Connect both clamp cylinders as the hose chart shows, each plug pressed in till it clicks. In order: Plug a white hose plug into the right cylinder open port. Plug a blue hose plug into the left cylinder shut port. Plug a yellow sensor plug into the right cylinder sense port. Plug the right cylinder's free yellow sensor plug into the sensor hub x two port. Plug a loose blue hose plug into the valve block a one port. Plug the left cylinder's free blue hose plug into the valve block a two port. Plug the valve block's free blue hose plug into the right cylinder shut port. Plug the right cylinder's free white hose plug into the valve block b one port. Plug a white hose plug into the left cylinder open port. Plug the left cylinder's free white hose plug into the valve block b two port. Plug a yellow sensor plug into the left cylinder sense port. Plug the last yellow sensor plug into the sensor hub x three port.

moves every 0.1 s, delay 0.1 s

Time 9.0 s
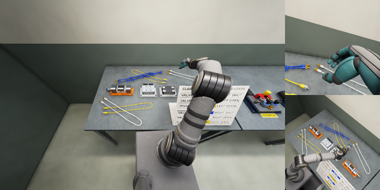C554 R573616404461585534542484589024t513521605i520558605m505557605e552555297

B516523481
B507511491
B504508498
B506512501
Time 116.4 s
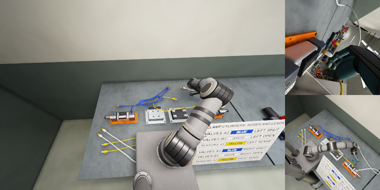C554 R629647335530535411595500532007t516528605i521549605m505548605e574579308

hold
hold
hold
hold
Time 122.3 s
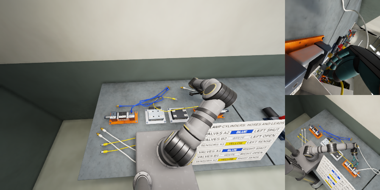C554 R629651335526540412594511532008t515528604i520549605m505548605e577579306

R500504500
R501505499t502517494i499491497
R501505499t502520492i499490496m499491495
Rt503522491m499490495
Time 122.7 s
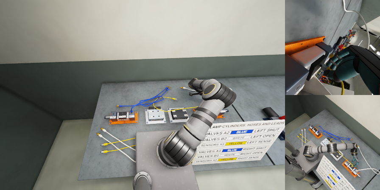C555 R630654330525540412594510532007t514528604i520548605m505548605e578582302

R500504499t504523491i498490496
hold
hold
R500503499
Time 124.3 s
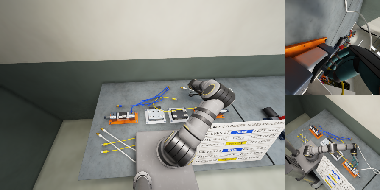C555 R630656330525540412594510532007t513528604i520548605m504548605e579583303

R501503498
R501504498
R501505498
hold
R501505498
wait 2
R501503498
R501501498
R501499498
R501497498
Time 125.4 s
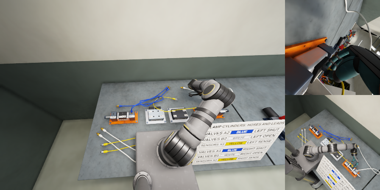C555 R630656330525540412594510532007t513528604i520547605m504547605e579583303

R501497498
R501496498
hold
hold
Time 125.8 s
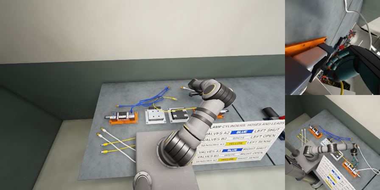C554 R629653335526541412594511532007t515528604i520548605m505547605e577580307

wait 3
Rt502517494i498492497m500494497
R501499500t500505499i499498499m500498499
Rt500499500i500501500m500501500
Rt500499500i500501500m500501500
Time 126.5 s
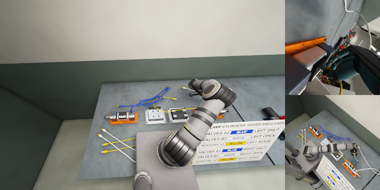C554 R629653335526540412594511532009t516527605i520548605m505548605e577580307

Rt500499499i500502500m500502500
Rt500499500i500503500m500503500
Rt499495499i500507500m500507500
Rt497493500i500507500m500508500
Rt497495500
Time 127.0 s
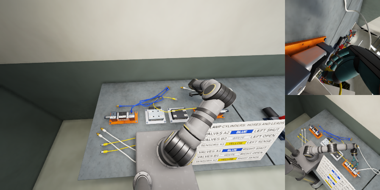C554 R629653335526540412594511532015t516524604i520552605m505551605e577580307

Rt498499500i500503500
Rt499501500
Rt499501500
hold
R499501501
R499500503
R498499507
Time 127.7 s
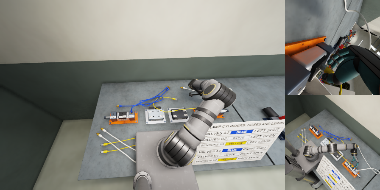C554 R629653335526540412594511532025t513520604i520558605m505557605e577580307

R497496511
R494491518
R493485523
R493477523
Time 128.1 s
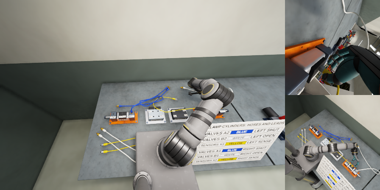C554 R628652337526540412594511532025t513520604i520558605m505557605e576581308

R494472520
R496473514
R497477508
R499485504
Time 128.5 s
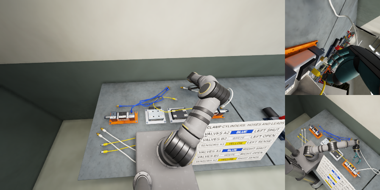C554 R626644345525540412594511532025t513520604i520558605m505557605e574581310

hold
hold
hold
R499500501501501499500t500499500i500501500m501502500
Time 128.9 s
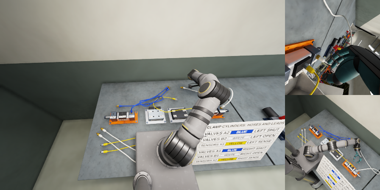C554 R626641346526540412594511532025t513520604i520558605m505557605e573580310

R494504503506504498500
R487508506513509496500
R478512510521516493500
R471516513528522490500
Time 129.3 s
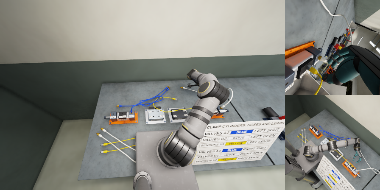C554 R623642347522547414596505527027t513519604i520559605m506559605e573580310

R467517516531527487500
R464517516531529486500
R464516516530531486500
R463515516529531485500
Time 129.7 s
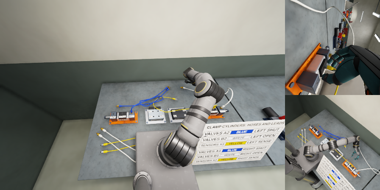C554 R612649352507572431599487497027t513519604i520559605m506559605e571583313

R462514515528533484500
R461513515527534484500
R461511514525535483500
R461509513524535483500
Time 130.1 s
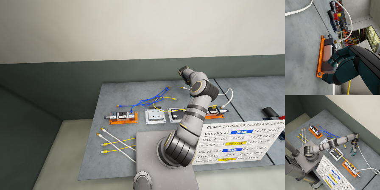C554 R600654358500590456587478457027t513519604i520559605m506559605e568585316

R461508512522536483500
R460507511520537482500
R459505509518538482500
R457504508516538481500
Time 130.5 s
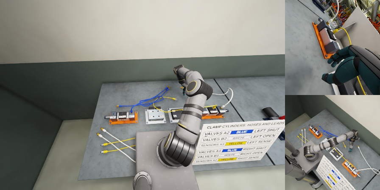C554 R588657362504597476562478425027t513519604i520559605m506559605e565587319

R456502506514539481500
R457502505512538481500
R462501503509534484500
R469500502507527487500
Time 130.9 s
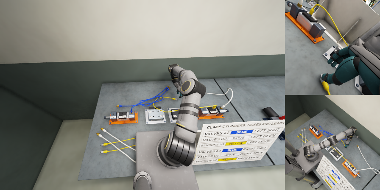C555 R575660360520597488515485402027t513519604i520559605m506559605e561592317

R480499501504518492500
hold
hold
R499500500
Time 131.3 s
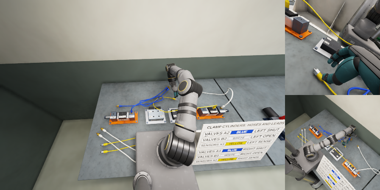C555 R568660361527596488494490401027t513519604i520559605m506559605e558593319

hold
hold
R502507498500501500500
R503514497500502500500
R505523495500503500500
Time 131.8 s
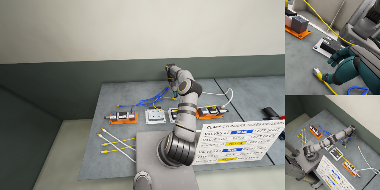C555 R568661361526596488493490401027t513519604i520559605m506559605e558593319

R505528494500504500500
R505527495
R503523497
R502517499
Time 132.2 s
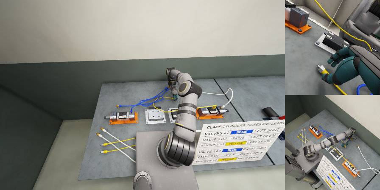C555 R570670359526596487489489401027t513519604i520559605m506559605e560597320

R501513499
hold
hold
hold
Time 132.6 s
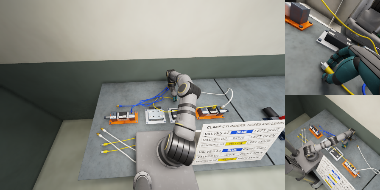C555 R570673359526596487489490401027t513520604i520559605m506559605e560599320

Rt499502500i500498500m500498500
Rt499504500i500496500m500496500
Ri500496500m500496500
R501503499499501500500i500495500m500496500
Rt499504500i500495500m500496500
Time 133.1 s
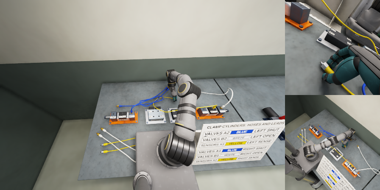C555 R570673359526596488489490401023t513520604i520556605m506556605e560599320

Rt499504500i500495500m500496500
R500503499499500500500t500505500i500495500m500496500
Ri500495500m500496500
Rt499505500i500495500m500495500
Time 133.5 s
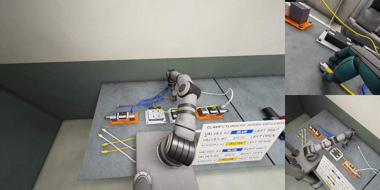C555 R570673359526596488488490401016t513523605i520550605m506552605e560599320

Rt499500500i499500500m500495500
Rm500495500
Rm500495500
Rt499506499i500496499m499499499
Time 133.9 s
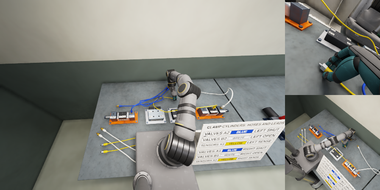C555 R570673359526596488488490401012t514523605i520549606m506547605e560599320

Rt500516496i499492497m499496497
Rt501524492i498488496m499492495
Rt502525491i498488496m499491495
Rt501524491m499490495
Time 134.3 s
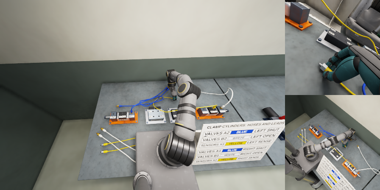C555 R570673359526596488488490401009t514525605i520548605m505546605e560599320

Ri497488495
hold
hold
hold
hold
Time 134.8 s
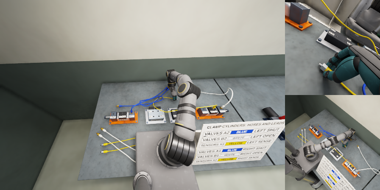C555 R570673359526596487488490401008t513525605i519547605m505545605e560599320

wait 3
R500500499
R500495499
R500489499
R501482499500499501500t501520493i499490496m499492496
R506479497500494503500t501517495i499492497m499493497
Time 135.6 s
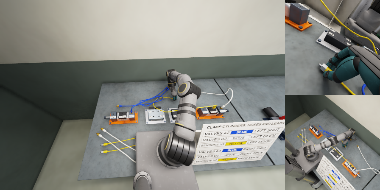C555 R570672358526596487489490401008t513526605i519547605m506545605e560598320

R512478494500488505500
R519475491499480509500
R524471488499474512500
R528467486499469514500t502519493i499491496m500491495
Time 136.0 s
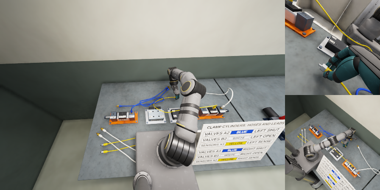C555 R573665357523597490500489401009t513525605i519547605m505546605e562591317

R530465485499467514500t502518494m500492496
R530465485499467515500t502520493i498490496m499491495
R530466485498467515500t502522491m498490494
R528467485496467514500t503523491i497489496m499489494
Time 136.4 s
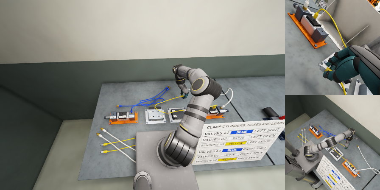C555 R582654353510599495536492407008t513525605i520547605m506546605e567578307

R525469486493467513500
R520471487489468511500i498488495e505483478
R516474488485469509500
R511478490481470506500
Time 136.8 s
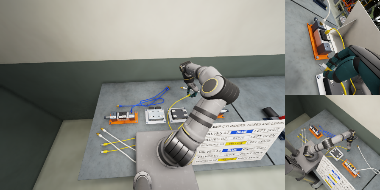C554 R588642353497599490569495427008t514526605i520547606m507546605e568567302

R508481491479470504500
R505482491478471503500
R504483491478471503500
R504483490478472503500
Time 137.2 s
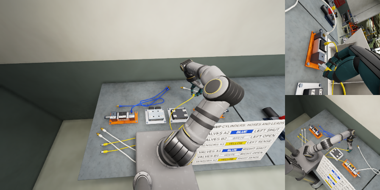C554 R592635349498594467589487457008t514526605i520546605m508546605e567565300

R504484490478472502500t501520492i498491496m497491495
R504484490478472502500t501517494i498493497m497493496
R503484490478471502500
R503484490477471503500
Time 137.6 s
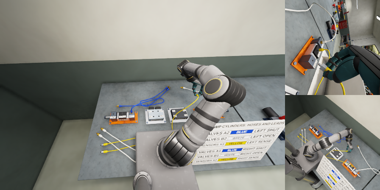C554 R593629345510584446598483491008t514526605i520547605m506546605e565562298

R502484490477471503500
R501485489477472502500
R498489489477473502500
R489502488475475500500
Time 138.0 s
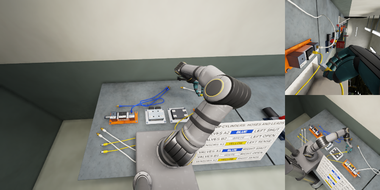C555 R596626336527569433596488526008t514526604i520548605m505546605e563560289

R477518488474478498500
R464535490475485495500
R456548491478491492500i499491496e498528545
R452557493481496491500t501519493i498489496m499491495e485537557
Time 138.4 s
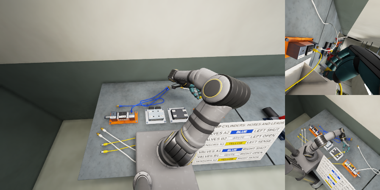C555 R591629332546548425586498552008t514526604i520548605m505546605e561559290

R455560493484499491500t502521492i498489495m499490494e470540559
R467556495489500493500t502522491i497488495m499489494e465537549
R481548497494500495500e468530535
R493531499e479519520
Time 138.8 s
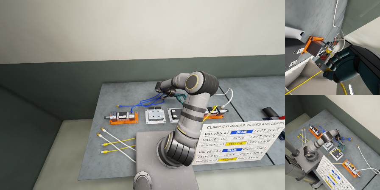C555 R578645330552529420584500555008t513526604i520547605m505546605e554571308

R498516500
hold
Rt501516495i499491497m501493497
hold
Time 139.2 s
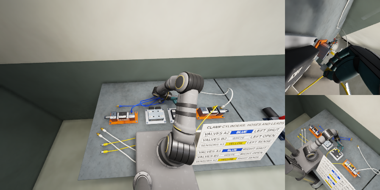C555 R575655329553525419584499555008t514526604i519547605m504546605e549576313

hold
Rm500492496
hold
R501500500500500501500
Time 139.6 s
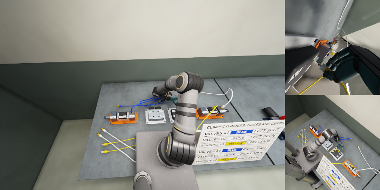C555 R575655329553525419584500555008t513525604i520547606m506546605e549576313

R501503500499500504500
R501506500499500506500
R501507501498500507500
R501508501499500507500
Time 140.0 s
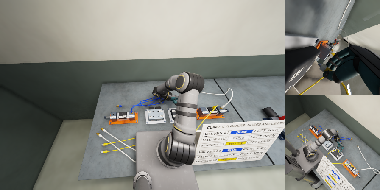C555 R575656329552526419584502555008t513525605i520547605m506546605e549576312

R500507501
R500507500
R500506500
R501506500
